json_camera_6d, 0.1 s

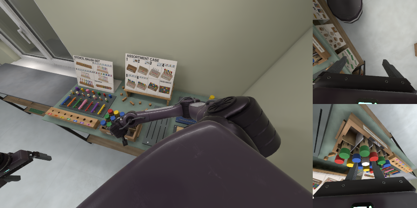R -232 137 703, -28 9 96, -87 40 -29, 42. L -557 289 487, 0 58 81, -76 53 -38, 110. Base. Head -41 54. Camera 1633, 0 -58 -81
{"right": {"position": [-0.232, 0.137, 0.703], "rotation": [0.406, 0.913, 0.033, -0.870, 0.397, -0.291], "gripper": 0.042}, "left": {"position": [-0.557, 0.289, 0.487], "rotation": [0.652, 0.617, -0.440, -0.758, 0.531, -0.379], "gripper": 0.110}, "base": [0.000, 0.000, 0.000], "head": [-0.711, 0.948]}

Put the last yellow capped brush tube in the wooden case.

{"right": {"position": [-0.214, 0.100, 0.672], "rotation": [0.406, 0.913, 0.033, -0.871, 0.398, -0.287], "gripper": 0.042}, "left": {"position": [-0.557, 0.289, 0.487], "rotation": [0.653, 0.617, -0.440, -0.758, 0.531, -0.379], "gripper": 0.110}, "base": [0.000, 0.000, 0.000], "head": [-0.710, 0.948]}
